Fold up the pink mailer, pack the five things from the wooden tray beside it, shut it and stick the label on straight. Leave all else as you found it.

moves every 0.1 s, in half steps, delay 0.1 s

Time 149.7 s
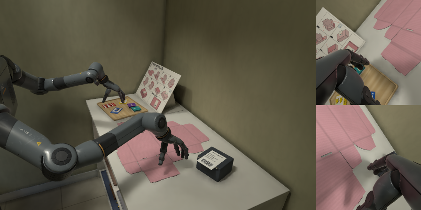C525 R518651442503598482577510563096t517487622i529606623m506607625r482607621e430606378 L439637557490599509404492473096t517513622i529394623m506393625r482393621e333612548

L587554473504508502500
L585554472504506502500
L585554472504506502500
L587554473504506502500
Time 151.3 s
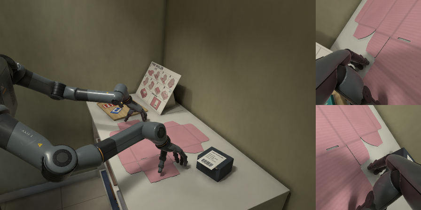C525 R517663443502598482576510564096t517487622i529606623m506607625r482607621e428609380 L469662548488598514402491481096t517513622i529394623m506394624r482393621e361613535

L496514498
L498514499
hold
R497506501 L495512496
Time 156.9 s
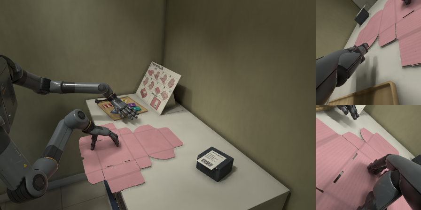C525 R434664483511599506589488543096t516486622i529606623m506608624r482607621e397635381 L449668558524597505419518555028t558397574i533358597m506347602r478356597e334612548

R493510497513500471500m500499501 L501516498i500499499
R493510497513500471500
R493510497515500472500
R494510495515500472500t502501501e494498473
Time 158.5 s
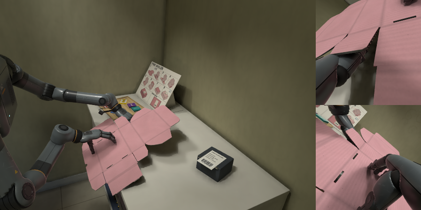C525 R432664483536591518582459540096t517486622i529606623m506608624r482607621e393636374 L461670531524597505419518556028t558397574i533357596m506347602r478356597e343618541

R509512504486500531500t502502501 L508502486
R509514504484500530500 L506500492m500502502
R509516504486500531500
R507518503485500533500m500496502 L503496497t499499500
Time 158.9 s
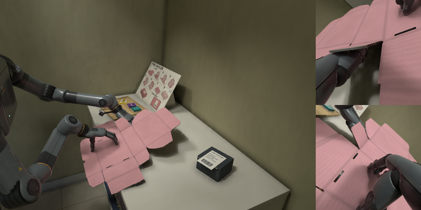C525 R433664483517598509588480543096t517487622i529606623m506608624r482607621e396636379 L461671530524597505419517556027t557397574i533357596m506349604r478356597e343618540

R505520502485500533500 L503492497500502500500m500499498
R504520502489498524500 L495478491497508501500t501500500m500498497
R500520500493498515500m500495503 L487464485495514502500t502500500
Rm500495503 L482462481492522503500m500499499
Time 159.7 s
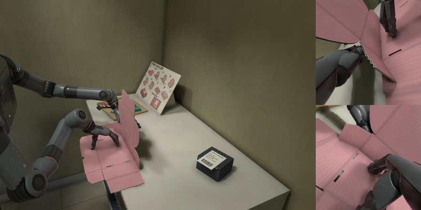C525 R434664484504600503590495543096t517486622i529606623m506607625r482607621e397636383 L454664524519598494434518573026t554395574i533357596m506347601r478356597e343614545

R496520498m500496501 L463504481
L474504484
Rt501505502 L489506491t509503499
Rt502506502m500499501 Lt511503500
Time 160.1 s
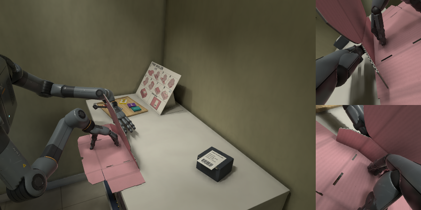C525 R434664484505600503590494544096t515483620i529606623m506604625r482607621e397636383 L449664521518598492435518574025t549394574i533357596m506347601r478356597e339614545

Rt503507502m500500501 Lt512504500
Rm500501501 Lt514505500
Rt504508503m500501501 Lt514505500
Rt504508503m500501501 Lt516506499
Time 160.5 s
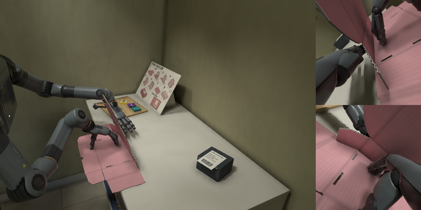C525 R433664484505600503590495544096t515484621i529606623m506605625r482607621e397636383 L449664521518598492435518574026t551395574i533357596m506347601r478356597e339614545

Rt504509503m500501501 Lt516506499
Rt504510503m500502501 Lt517506499
Rt504511503 Lt517506499
Rt505511504
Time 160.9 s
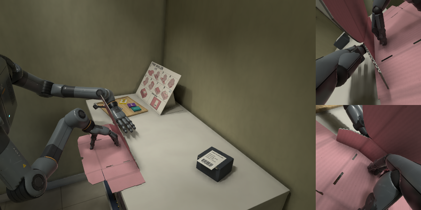C525 R433664483504600503590495544096t516485621i529606623m506605625r482607621e397636383 L450664521518598492435518574026t553395574i533357596m506347601r478356597e339614545

Rt505512504m500503501 Lt518507499
Rt505512504 Lt520508499
Rt505513504 L500506500t520509499
Rm500503500 L520506518504496495500t521509499
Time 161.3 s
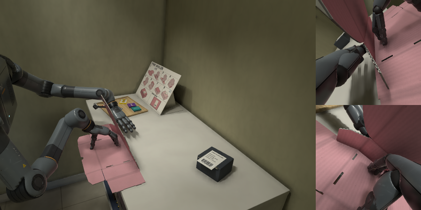C525 R433663483504600503590495544096t516486621i529606623m506606625r482607621e397636383 L450664522518598492435518574027t555396574i533357596m506347601r478356597e340614545

Rm500504500 L539508540507488494500t520509498
L532514550510480493500t518509498
L518518552509474491500t510505499
L503524567508474493500t506503499
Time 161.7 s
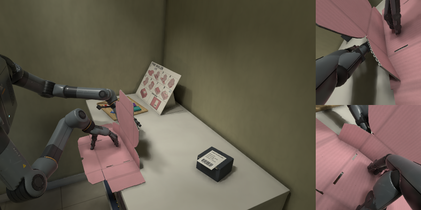C525 R433664483503600503590496544096t517488622i529606623m506607625r482607621e397636383 L456666531522598500425517563035t573404573i533357596m506347601r478356597e341615544

L491528584507480494500t502501500
L478524593504488495500t502501500
L469514593t490495501
Rt503509502 L462504590502500501500t485493501
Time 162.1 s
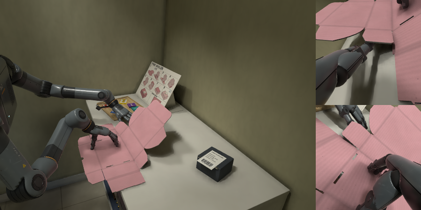C525 R433664483503600502590496544096t518489623i529606623m506607625r482607621e397636383 L451670550525597505419518556035t574404573i533357596m506347602r478356597e335614547

Rt503508502 L457492577500502504500t485493501
L457468533500506511500
L458444490498514519500t495498501
L456432467496516523500
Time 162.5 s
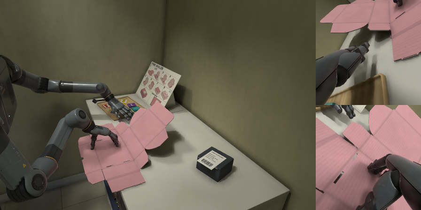C525 R433664483503600502590496544096t518489622i529606623m506608625r482607621e397636384 L441662557518598503421513561028t559397574i533357596m506347602r478356597e330608552

L456428461496516523500
Rt502507502 L455430458496516523500e487456525
Rm500501500 L460434462496516523500t501500500
L476460476498510514500
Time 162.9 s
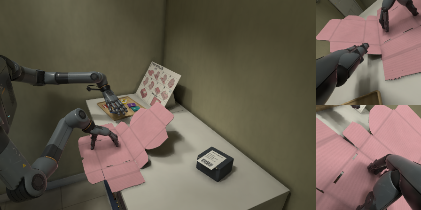C525 R433664483503600503590496544096t518489622i529606623m506608625r482607621e397636384 L430647548503600501428502570028t559397574i533357596m506347602r478356597e326599557

Rt502507501
Rt502506501 L503502499498500504500t497499500
hold
Rt501505501m500500501
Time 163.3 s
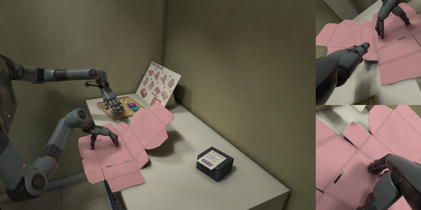C525 R433664483503600502590496544096t518489622i529606623m506608624r482607621e397636384 L429645547501600501429500571028t559397574i533357596m506347602r478356597e326598557

Rt501503500 Lt501500500
Lt501500500
L505506502
Rt501504501 L507506503t500500499
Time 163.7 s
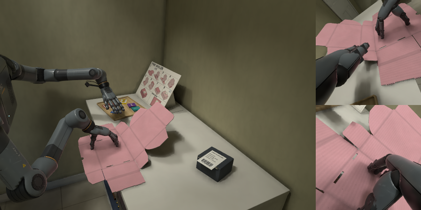C525 R433664483503600503590496544096t518488621i529606623m506608624r482607621e397636384 L429645547501600500429500571028t559397574i533357596m506347602r478356597e326598557

Lt501500500
Rm500499501 Lt499500500
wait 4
Rt500505501
hold
Lt509506503i500504505m500502502
Lt523530518i499511512m500510509r501505505
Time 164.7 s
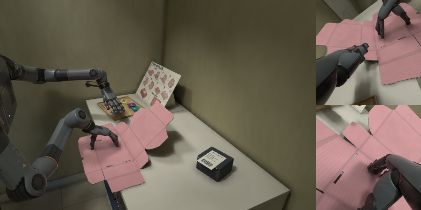C525 R433664483503600503590496544096t517488621i529606623m506608625r482607621e397636384 L429645547501600500429500571028t558397574i533357596m506347602r478356597e326599557

Lt517560537i497527522m500525517r502516514
Lt486585546i497528521m500539520r503526519
Lt443587535m500533514r503529518
Lt443564515i499513507m500521507
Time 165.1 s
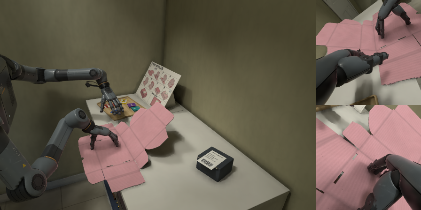C525 R433664483503600503590496544096t517488621i529606623m506608625r482607621e397636384 L429645547501600500429500571065t569463616i530384619m506378621r480375613e326599557

Rm500498501 Lt465534501i499508504m500509502r501513505
Lt487515496
Lt493506498
hold
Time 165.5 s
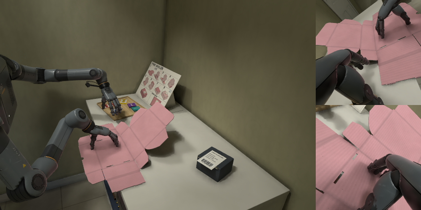C525 R433664483503600503590496544096t517488621i529606623m506608625r482607621e397636384 L429645547500600500429500571096t522511623i529394623m506392625r482392621e326599557

hold
hold
hold
hold
hold
Rt500505501
hold
hold
Rm500497501
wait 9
Rm500497501
hold
hold
hold
hold
hold
Rt499505501
Rm500496501
hold
hold
hold
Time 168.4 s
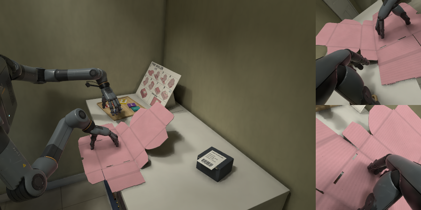C525 R433664484504600503590496544096t517488621i529606623m506607625r482607621e397636384 L429645547500600500429500571096t517513622i529394624m506393625r482393621e326599557

hold
Rm500496502
hold
Rt500505501
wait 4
R509478491 L513504457500510500500
R520442480498498505500t500513504i500497501m500495501r500497500e520490494 L519504414500518500500
R536442464502492510500t500515502i499492501m500493499r501492500e526486472 L521500395502522501500
R548466443505486513500t500516501i499488501m500491499r501488500 L519500395502522501500
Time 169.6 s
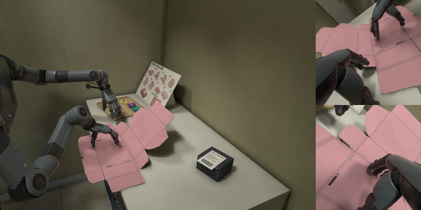C525 R436657481501600502589498545092t517495624i529605624m506603626r482605621e400634381 L432646536500600501436500577096t517513622i529394624m506393625r482393621e331601556

R558482430508484517500t500509499i499487500m500491499r501488500 L518500396500522500500
R568486423508484517500t500507499i499488500m500489500r501488500 L517502398500522500500
R573488421508484517500i499488500m500488500r501488500 L518506401500522500500
R573488421507484519500t500507500i499487500m500488500r501488500 L520512406500520500500
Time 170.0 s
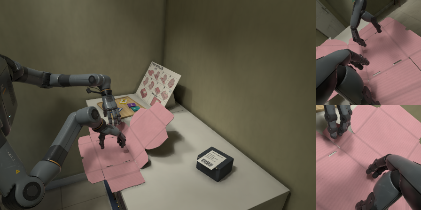C525 R449653465488599507583506556064t517509624i527589625m506591625r484590621e402629366 L436646513500600501450499586096t517513622i529394624m506393625r482393621e341605551

R571488420505484518500i500495500m500489500r501490500 L527528411500514500500
R571488420506484516500i500495500m500495500r500495500 L530546419
R571488420508484517500t500499500i500499500m500500499r500497500 L527564435
R570490422507484519500t500509499i499492499m500498499r500498500 L521574454
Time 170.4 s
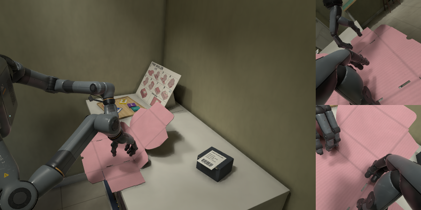C525 R465650448475596509574513566048t517515624i527580625m506579625r485579621e407622357 L442654494499600502457498590096t517513622i529394624m506393625r482393621e351610544

R566490427507484519500t500501500i500498500m500498500 L510570478
R564492437508484517500t500506500i500497500 L502556495
R571502460506488511500t500497500i500502500 L496538505
R582522484503494508500i500502500
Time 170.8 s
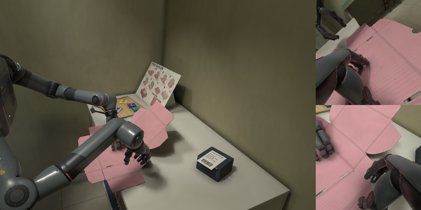C525 R479648433462592510563518576042t517519623i526576624m506578625r485578621e415615358 L445663490503600499457502590096t517513622i529394624m506393623r482393621e352614540

R579546509
R563560526 Lm500501502
R535544520 L496532505
R514518508 Lm500501503
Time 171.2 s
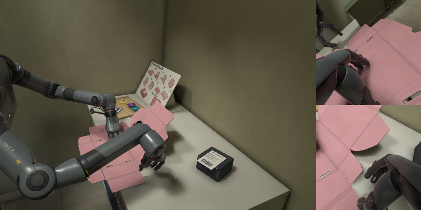C525 R493657435458590511561519577045t517516623i526578624m506578625r485578621e422613369 L445664490503600499457503590096t517514622i529394624m506392623r482393621e351614540

Lt501499501
hold
Lt501498501m500501503
hold
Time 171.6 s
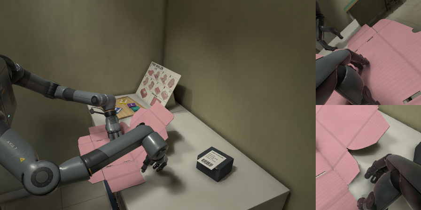C525 R494658435459591511562519577045t517516623i526578624m506578625r485578621e422613369 L445663490504600498457503590096t517514622i529394624m506393624r482393621e351614540

R505506502
R508508501
Lm500500502
Lt501498501
R505504502
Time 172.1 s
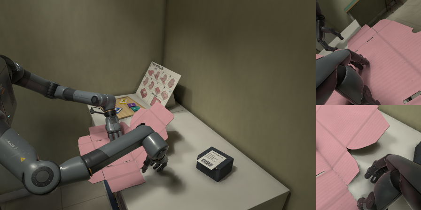C525 R494658436459591511562519577045t517516623i526578624m506578625r485578621e422613369 L445663490504600498457503590096t517513622i529394624m506393625r482393621e351614540

hold
hold
R499514513
R490524528 L498530504
R480522544
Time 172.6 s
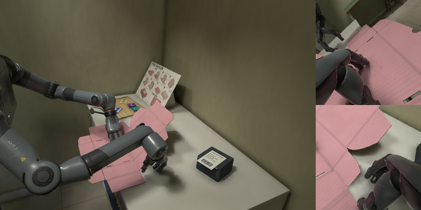C525 R493660438459591510562519577045t517516623i526578624m506578625r485578621e422615370 L445663490504600498457503590096t517513622i529394624m506393625r482393621e351614540

R477510551
R470494533504510495500
R461482504509522489500
R454476490512530488500
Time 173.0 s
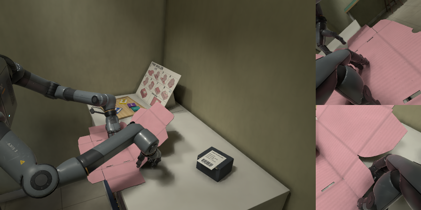C525 R485659445465592517568513572046t517516623i526578624m506578625r485577621e415620366 L445663490503600498457503590096t517513622i529394624m506393625r482393621e351614540

R450478495513532486500i500499500 Lm500500501
R450482508513530486500
R452486520511530485500i500498500
R456492530511530485500
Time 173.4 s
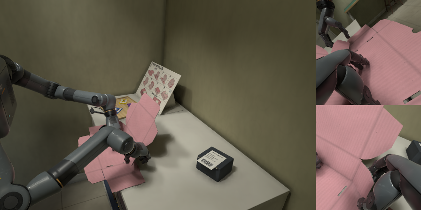C525 R474654446481593532584499553046t517516623i526578624m506578625r485577621e399627358 L445663490503600498457503590096t517513622i529394624m506393624r482393621e351614540

R459498538511528485500 Lt500497501
R464504545508522486500
R471510550507516485500
R479520552507514485500
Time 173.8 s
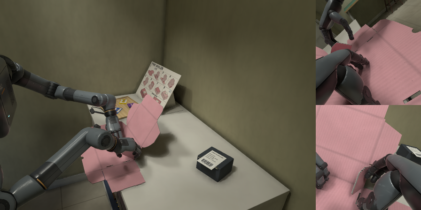C525 R466653455498591540592485537045t517516623i526577624m506578625r485577621e385635363 L445663490503600498457503590096t517513622i529394624m506393624r482393621e351614540

R488532552507514485500i500500501
R496540549507514485500
R502544545507512485500
R504530530504506491500
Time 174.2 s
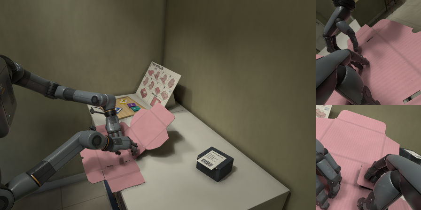C525 R464659466513588545593473526045t517516623i526577625m506578625r485577621e375641374 L445663490503600498457503590096t517513622i529394624m506393624r482393621e351614540

R503516512502502496500
Ri500501499
R505502498t500499500i500502499m500501500r500501500
R491476487497496501500t500498500i500503499m500503500r500503500
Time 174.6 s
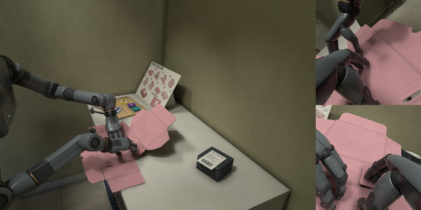C525 R464660467515588545592471525045t517516623i526577625m506577625r485577621e374641375 L445663490503600499457503590096t517513622i529394624m506393624r482393621e351614540

R473444472496490498500i500502500m500503500r500502500
R465436460495490496500t500493500i501507500m500507500r499507500
R466448449494494495500
R473474444491506491500
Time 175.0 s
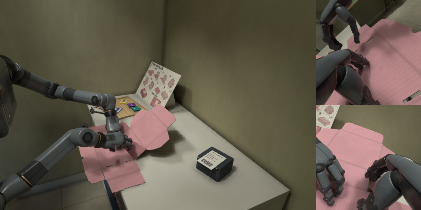C525 R457648458516589543590469531057t517511623i527583625m506584625r484583621e371639365 L445663490503600499457503590096t517513622i529394624m506393624r482393621e351614540

R480500443490518484500 Lt501498500
R484516438489522480500
R485522432488524479500
R486526430488524479500 Lm500501502
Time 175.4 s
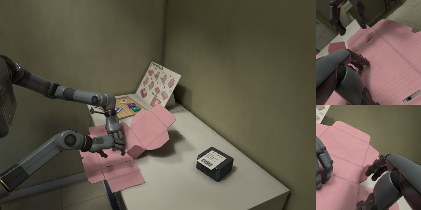C525 R453649444535588532589458520060t517509623i527585624m506585625r484585621e353637362 L445663490503600498457503590096t517513621i529394624m506392624r482393621e351614540

R486526430489524480500
R486526434489522482500e413474513 Lt500498501
R486526439490520484500e436472495
R481536435493512490500e446464478
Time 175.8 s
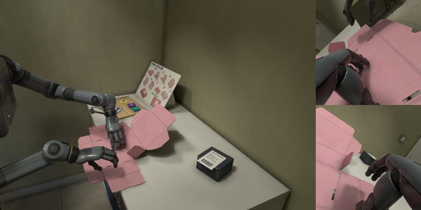C525 R449653429551584518584447509060t517509623i527585624m506585625r484585621e335631363 L445663490503600498457503590096t517513622i529394624m506392624r482393621e351614540

R476546426e443458475
R477562439500502500500e454466486
R482574466e478480490 Lm500501502
R491556485e494492493 Lt501497501
